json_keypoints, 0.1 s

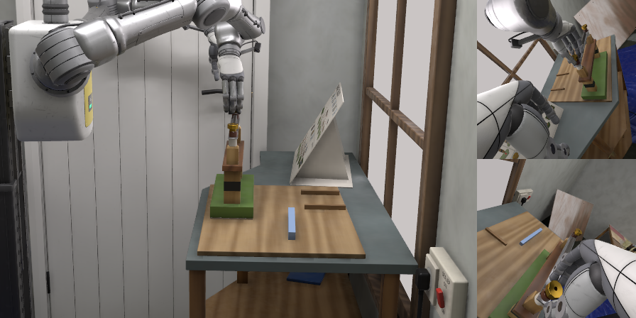R 532 133 256, 0 0 -100, -10 -100 0, 33, tips 15 26 134, 25 75 136, 6 76 135, -11 76 131. L 526 401 305, 0 0 -100, -50 87 0, 20, tips 14 -26 134, 16 -76 135, 7 -47 80, -11 -43 71. Camera 232 -1849 609, 15 96 -25, 99 -15 1
{"right": {"points": [532.4, 132.8, 376.3, 534.6, 159.1, 256.3, 529.5, 106.3, 256.3], "thumb": [14.5, 26.2, 134.3], "index": [24.8, 75.1, 135.7], "middle": [6.5, 75.8, 135.0], "ring": [-11.0, 76.2, 131.5]}, "left": {"points": [525.6, 401.1, 425.1, 515.5, 418.3, 305.1, 535.5, 383.6, 305.1], "thumb": [14.5, -25.6, 133.7], "index": [16.4, -76.4, 135.1], "middle": [7.0, -47.3, 79.8], "ring": [-10.6, -43.3, 71.3]}}

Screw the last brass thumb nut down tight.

{"right": {"points": [532.1, 132.8, 376.7, 524.0, 157.8, 256.6, 539.5, 107.0, 256.8], "thumb": [14.2, 26.3, 134.3], "index": [25.0, 75.6, 135.4], "middle": [6.5, 75.7, 135.1], "ring": [-10.9, 76.3, 131.4]}, "left": {"points": [525.1, 401.1, 425.2, 515.1, 418.4, 305.2, 535.2, 383.5, 305.2], "thumb": [14.7, -26.2, 133.8], "index": [16.2, -76.0, 135.0], "middle": [6.9, -47.4, 80.0], "ring": [-10.7, -43.3, 71.4]}}
